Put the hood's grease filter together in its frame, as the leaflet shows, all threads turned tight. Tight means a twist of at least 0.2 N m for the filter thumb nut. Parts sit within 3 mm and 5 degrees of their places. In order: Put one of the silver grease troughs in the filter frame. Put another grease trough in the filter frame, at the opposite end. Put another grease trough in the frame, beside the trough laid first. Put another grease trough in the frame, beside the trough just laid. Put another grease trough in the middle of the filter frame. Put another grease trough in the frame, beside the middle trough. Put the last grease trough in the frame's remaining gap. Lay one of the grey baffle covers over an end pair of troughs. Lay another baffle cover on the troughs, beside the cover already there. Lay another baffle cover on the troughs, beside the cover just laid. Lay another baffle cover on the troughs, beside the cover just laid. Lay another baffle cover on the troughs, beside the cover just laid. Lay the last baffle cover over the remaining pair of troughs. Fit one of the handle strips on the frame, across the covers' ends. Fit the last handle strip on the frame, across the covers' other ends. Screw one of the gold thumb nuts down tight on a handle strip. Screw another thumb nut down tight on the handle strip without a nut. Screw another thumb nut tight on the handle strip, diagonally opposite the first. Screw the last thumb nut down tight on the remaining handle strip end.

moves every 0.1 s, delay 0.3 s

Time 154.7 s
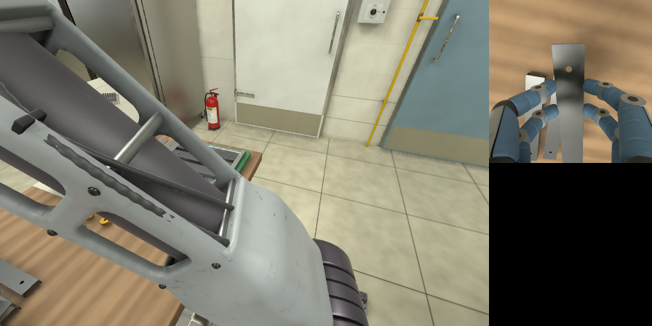C538 R377611293499600499484499401030t519476646i518523646m482523646r482477646e452492285

R544499551500503500500
R544499551501503500500
R545500551501503500500
R545500551501503500500
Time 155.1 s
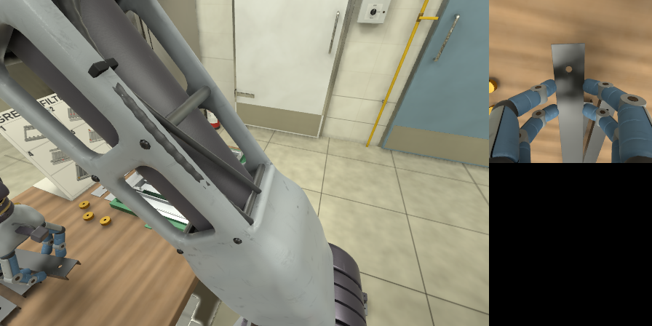C538 R395611314500600499481499402030t519476646i518523646m482523646r482477646e463486294

R545500551500503499500
R544499551500503499500
R544499551501503500500
R544499551501503500500
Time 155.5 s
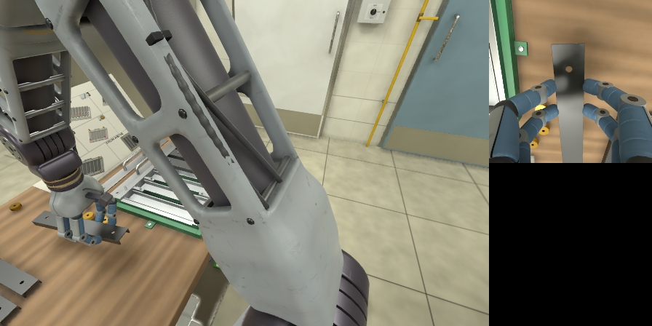C538 R414611335499600499477499403030t519476646i518523646m482523646r482477646e472483302

R544500551501503500500
R544501552
R545502551501503500500
R543505550
